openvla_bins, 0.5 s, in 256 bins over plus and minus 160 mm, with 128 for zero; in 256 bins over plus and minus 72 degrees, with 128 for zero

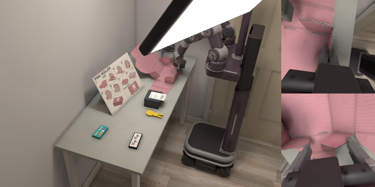R 234 -311 2663, -4 78 62, -93 -25 26, 93. L 335 -208 2605, 18 40 90, 92 24 -30, 7. Base. Camera 1461, 0 -79 -61

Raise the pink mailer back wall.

155 136 121 128 128 128 250 128 128 128 128 128 128 0 128 128 128
